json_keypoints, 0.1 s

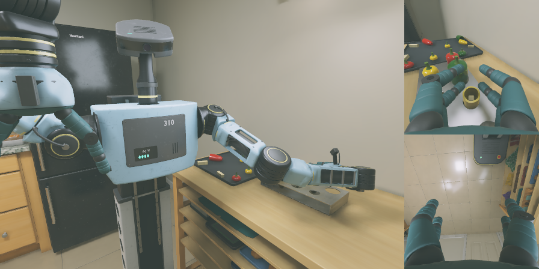R 382 -250 1219, 0 0 -100, 0 100 0, 112, tips 19 -66 131, 19 66 131, -19 66 131, -19 -66 131. L 269 638 975, -89 39 -25, 40 91 0, 25, tips 19 20 131, 19 -21 131, -19 -20 131, -19 20 131. Base. Camera 717 -216 1330, -82 52 -23, 54 84 -1
{"right": {"points": [381.8, -250.1, 1338.9, 381.6, -315.8, 1218.8, 381.6, -184.1, 1219.0], "thumb": [18.6, -65.8, 131.2], "index": [18.6, 65.7, 131.2], "middle": [-18.6, 65.7, 131.2], "ring": [-18.6, -65.7, 131.2]}, "left": {"points": [375.3, 590.5, 1005.1, 278.1, 658.1, 975.1, 260.0, 617.1, 974.9], "thumb": [18.6, 20.5, 130.9], "index": [18.6, -20.5, 131.2], "middle": [-18.6, -20.0, 130.7], "ring": [-18.6, 20.3, 130.7]}, "base": [0.0, 0.0, 0.000]}

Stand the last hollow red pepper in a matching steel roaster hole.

{"right": {"points": [381.9, -250.3, 1338.8, 381.6, -316.0, 1218.7, 381.7, -184.3, 1218.9]}, "left": {"points": [367.5, 588.8, 1039.1, 276.4, 669.6, 1008.8, 246.7, 602.4, 1007.8], "thumb": [18.6, 35.5, 130.9], "index": [18.6, -34.7, 131.2], "middle": [-18.6, -35.0, 130.6], "ring": [-18.6, 35.3, 130.6]}}
